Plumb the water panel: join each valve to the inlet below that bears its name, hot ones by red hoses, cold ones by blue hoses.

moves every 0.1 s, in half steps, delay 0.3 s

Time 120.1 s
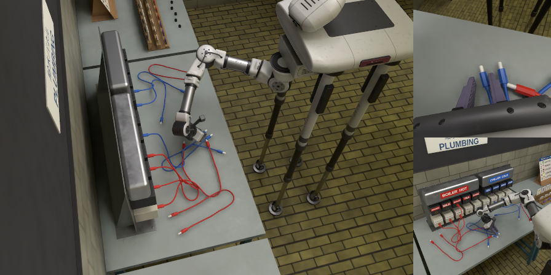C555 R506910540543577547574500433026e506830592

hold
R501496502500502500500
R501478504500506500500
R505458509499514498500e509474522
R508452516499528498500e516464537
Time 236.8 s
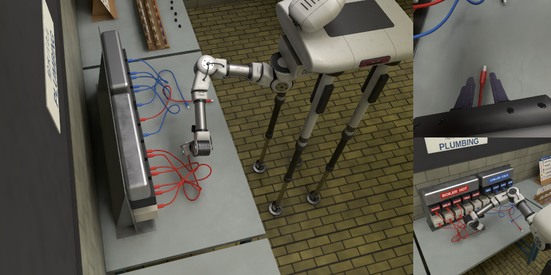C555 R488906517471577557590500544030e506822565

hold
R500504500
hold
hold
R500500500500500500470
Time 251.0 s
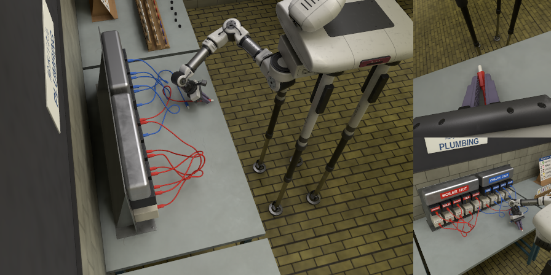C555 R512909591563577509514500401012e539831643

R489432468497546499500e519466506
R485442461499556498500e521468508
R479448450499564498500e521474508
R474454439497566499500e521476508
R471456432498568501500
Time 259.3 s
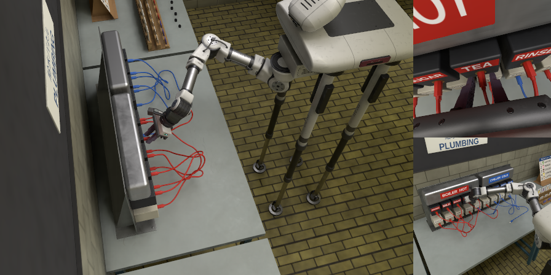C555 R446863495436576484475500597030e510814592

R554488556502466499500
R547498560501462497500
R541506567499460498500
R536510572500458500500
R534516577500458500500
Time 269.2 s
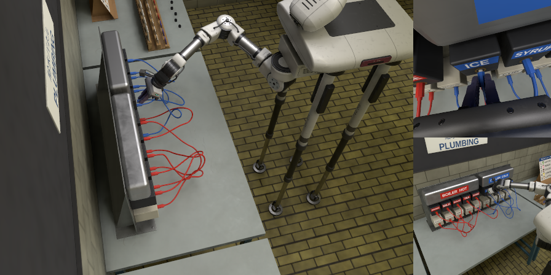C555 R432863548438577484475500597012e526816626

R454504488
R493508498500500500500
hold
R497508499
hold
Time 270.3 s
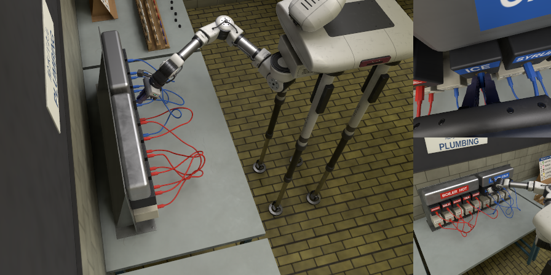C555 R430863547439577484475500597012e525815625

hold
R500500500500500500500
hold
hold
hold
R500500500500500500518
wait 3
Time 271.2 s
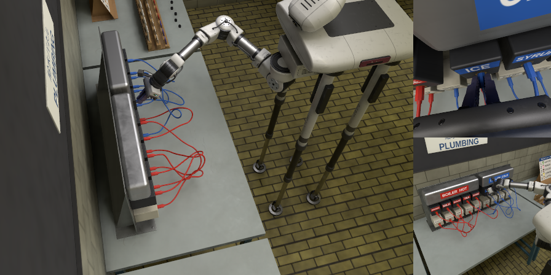C555 R430863547438577484475500597012e526816625

R509498503499500498500
R533490510
R559478519499500498500
R578466531
R587460541e562498560
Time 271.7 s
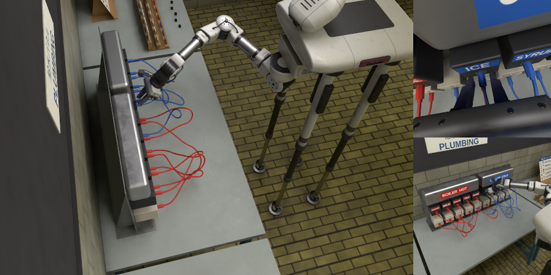C555 R433862548439577484475500597030e527815627

R592458548e567510564
R591458552
R592460556
R593460560
R592462560
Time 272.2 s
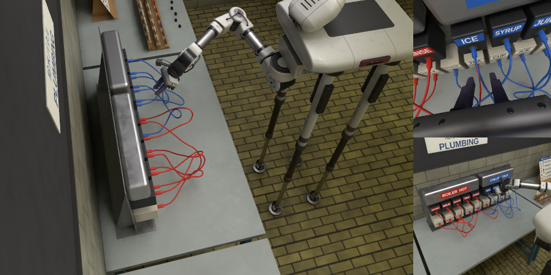C555 R455852559439577484475500597030e544813641

R590464561
R590464561
R590464561500498500500
R584468557
R575474549
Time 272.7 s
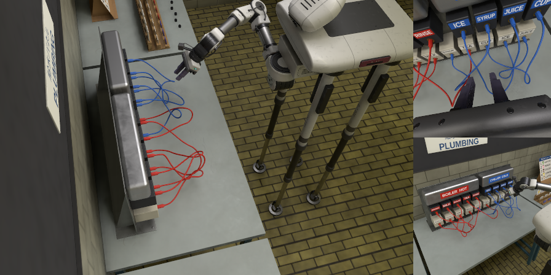C555 R478843574439577484475500597030e570812654

R566478539e582512511
R556482530e571506506
R545486521e554506503
R530492513
R515498506
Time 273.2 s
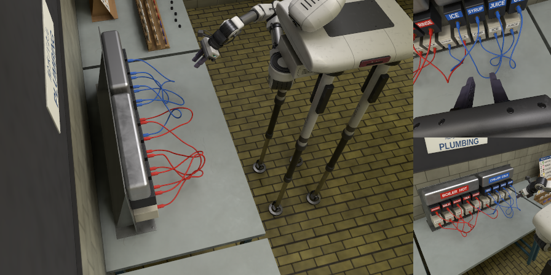C555 R498836586438577484474500597030e592817659

hold
hold
hold
hold
hold
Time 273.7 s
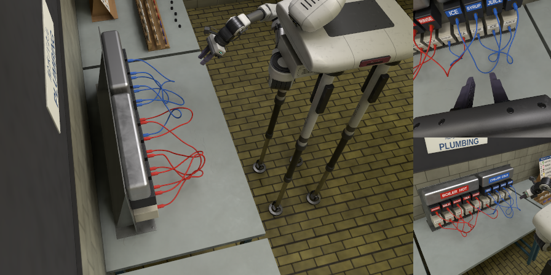C555 R501835587439577483474500597030e597818659

hold
hold
hold
hold
hold
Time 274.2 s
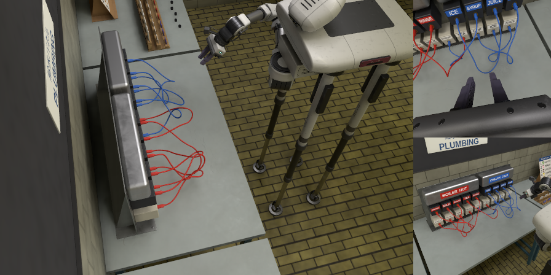C555 R501835587439577483474500597030e597818659

done
